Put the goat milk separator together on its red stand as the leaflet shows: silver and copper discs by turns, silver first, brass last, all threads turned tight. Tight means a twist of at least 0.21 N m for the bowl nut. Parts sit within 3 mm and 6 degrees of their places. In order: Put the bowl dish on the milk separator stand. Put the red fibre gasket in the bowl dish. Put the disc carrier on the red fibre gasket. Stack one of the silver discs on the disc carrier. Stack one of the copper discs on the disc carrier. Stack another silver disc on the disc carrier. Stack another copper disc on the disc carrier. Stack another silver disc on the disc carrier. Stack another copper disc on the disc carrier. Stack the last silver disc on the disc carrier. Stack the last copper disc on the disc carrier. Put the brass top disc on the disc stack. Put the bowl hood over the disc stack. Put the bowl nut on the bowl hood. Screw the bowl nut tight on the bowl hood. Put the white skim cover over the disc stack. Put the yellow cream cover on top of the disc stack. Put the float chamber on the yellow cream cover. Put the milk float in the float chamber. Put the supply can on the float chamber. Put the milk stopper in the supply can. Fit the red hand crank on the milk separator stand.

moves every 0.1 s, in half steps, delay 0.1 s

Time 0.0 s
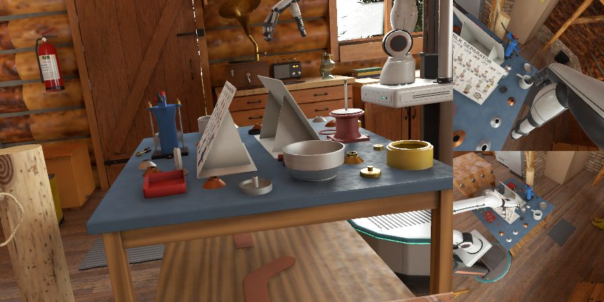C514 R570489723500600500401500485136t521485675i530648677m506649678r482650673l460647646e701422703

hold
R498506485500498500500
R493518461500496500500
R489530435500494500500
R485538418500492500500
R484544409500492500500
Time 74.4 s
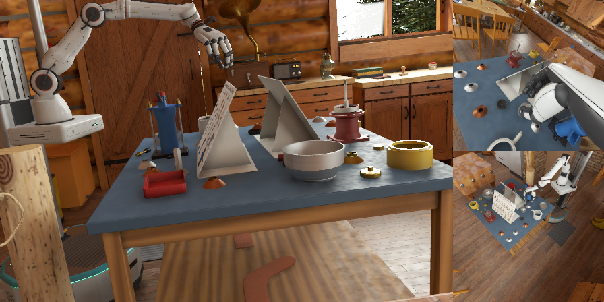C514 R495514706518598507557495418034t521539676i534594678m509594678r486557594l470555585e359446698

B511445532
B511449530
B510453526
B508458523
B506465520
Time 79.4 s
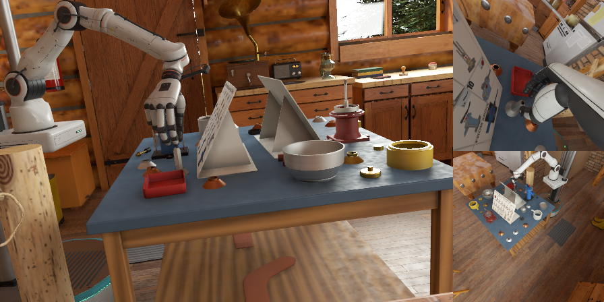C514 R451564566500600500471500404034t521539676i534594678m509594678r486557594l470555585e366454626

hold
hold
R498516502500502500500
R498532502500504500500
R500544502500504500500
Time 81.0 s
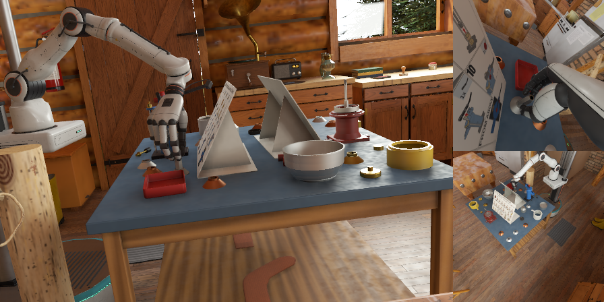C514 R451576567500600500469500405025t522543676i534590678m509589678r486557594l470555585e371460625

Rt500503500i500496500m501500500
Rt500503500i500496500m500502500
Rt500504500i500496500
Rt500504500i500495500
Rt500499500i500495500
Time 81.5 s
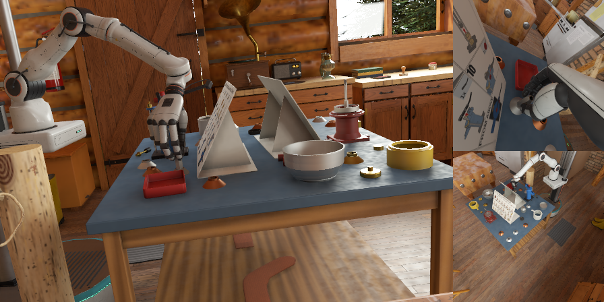C514 R451576567500600500469500405018t522547677i534584678m509589678r486557594l470555585e371460625

Rt500502499i500499499m500498499r500500499l500500499
Rt500506498i499499499m500496499r500500497l500500497
Rt500505499m500497499r500500496l501501496
Rr500500496l501501496
Rt500505499i500498499r500500496l501501496
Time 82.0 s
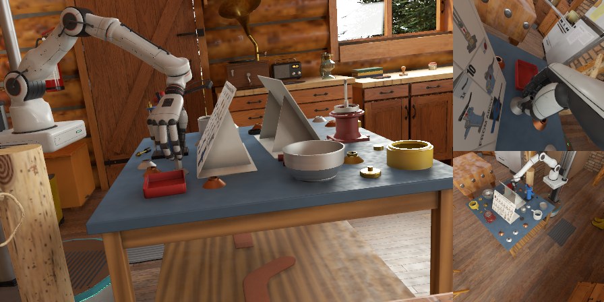C514 R451576567500600500469500405015t522549676i533583678m509588678r486557590l470556581e371460625

Rr500500496l501501497
Ri500497499m500497499r500501496l501501497
R498494500r500501496l500501497
R498482500i499498500r499501496l500501497
R500464504r499501497l500501497
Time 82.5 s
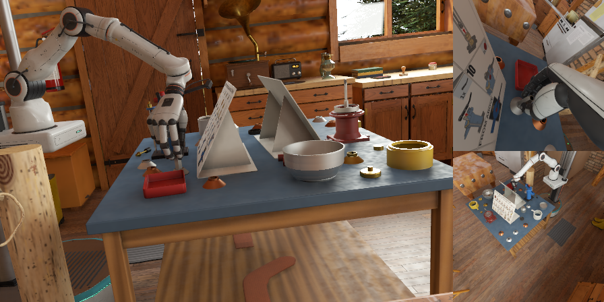C514 R451575567500600500469500405014t522549676i534581677m509588678r486558583l470558575e370459625

R504440518500494500500
R508424534500484500500t500506499m500496499r500502498
R513418552500476500500t500507498i500497499r500502498
R517420566500472500500t500508498m500495498l500501499
R519422570500470500500
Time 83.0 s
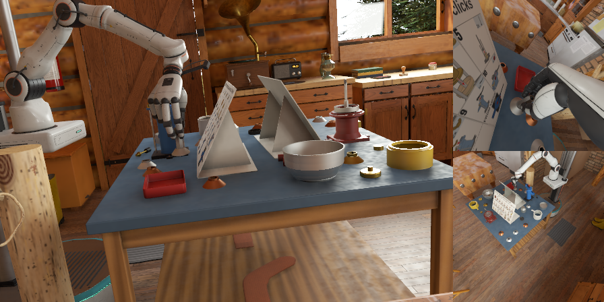C514 R454556578500600500485500401013t522550676i534581678m509588678r486560580l469559573e362448632

R519422572502468500500t500508498i499496499m500494498
R519422574502466500500
R517426574500466500500
R517434580500464500500
R517440588502462500500
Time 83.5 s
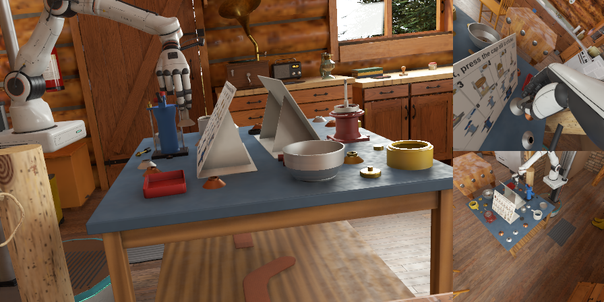C514 R460538596500600500514500401013t522549676i533581678m509587678r486560580l469560572e354440639

R511452592502460500500
R509456598502456500500
R505460598502456500500
R505462598502456500500
R503464600502456500500
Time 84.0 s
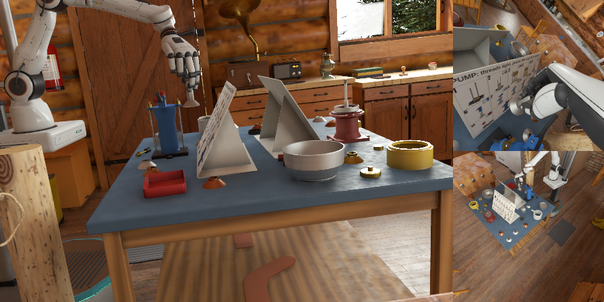C514 R463526622499600500552500415013t522549676i533581678m509587678r486560580l469560572e344432646

R501466598502456500500
R495480600502454500500
R491492602504454498500
R487504602504454498500
R483510600504452500500i500498499r500501499
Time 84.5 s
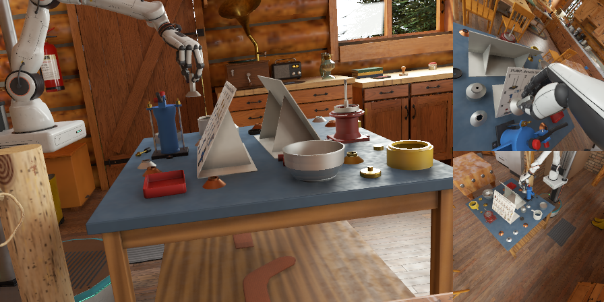C514 R463521653499600499586500448013t522549676i533581678m509587678r486560580l469560572e334428651

R479514602504452500500
R477514602504452500500
R473514600502454500500
R471512600502454500500
R471512596504454500500
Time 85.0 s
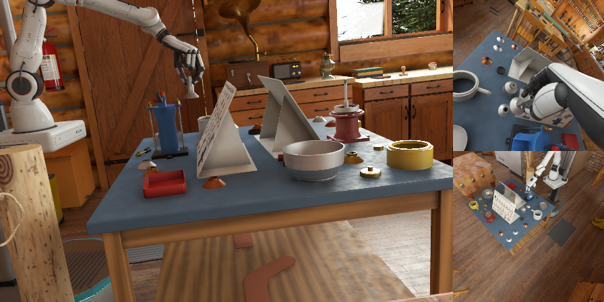C514 R457526681499600498600501491013t522550676i534581677m509587678r486561579l469560572e330427654

R471512592506454500500
R473512576504462500500
R481508556504472500500
R488504530
R496500506504496502500t499508497m499494497
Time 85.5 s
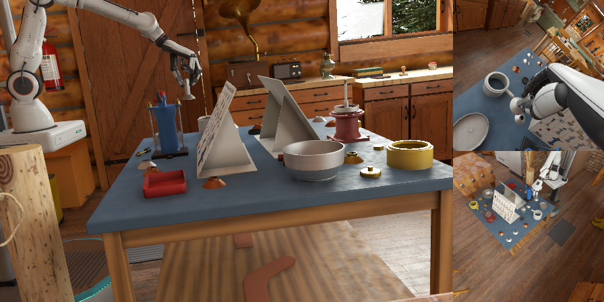C514 R452528700500600498598501522013t522550676i534581677m509587678r486561579l469560572e329427656

hold
hold
hold
B499503498
B498509494
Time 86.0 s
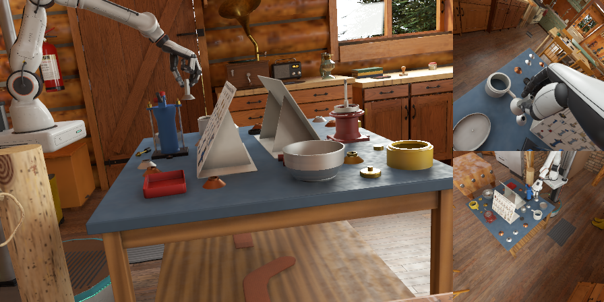C514 R452529700499600500598501522012t522550676i534581677m508587677r486561579l469560572e330427656

R496496500 B497517490
B496524487
B494530483
B493536479
B492542475
